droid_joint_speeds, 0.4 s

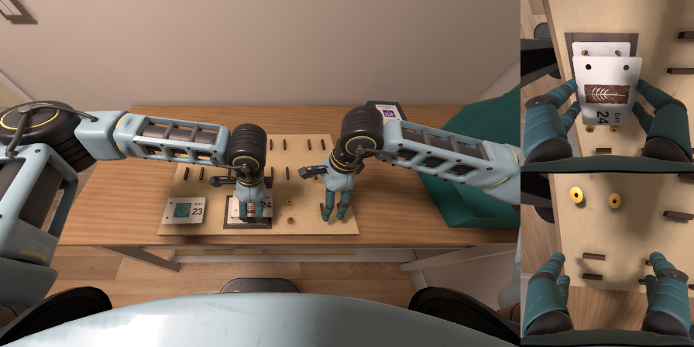R joints 74 57 -79 130 -98 94 -117, 361 -174 84, 0 0 -100, 99 14 0, 112, tips 19 -65 131, 19 65 131, -19 66 131, -19 -66 131. L joints 88 25 -97 118 -96 84 94, 343 21 64, 0 0 -100, 100 0 0, 72, tips 19 44 131, 19 -45 131, -19 -45 131, -19 43 131. Torso joints 685. Base. Head 0 56. Camera 124 -1 533, 56 0 -83, 0 -100 0

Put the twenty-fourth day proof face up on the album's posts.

[0.00, 0.00, 0.00, 0.00, 0.00, 0.00, 0.00, 0.00, 0.000, 0.000, 0.000, 0.000, 0.000, 0.000, 0.000, 0.000, 0.000, 0.000, 0.000, 0.000, -0.01, -0.02, -0.01, 0.01, -0.01, 0.00, 0.03, 0.49, 0.000, 0.000, 0.000, 0.000, 0.000, 0.000, 0.000, 0.000, 0.000, 0.000, 0.000, 0.000, 0.000, 0.000, 0.000, 0.000, 0.00, 0.00]
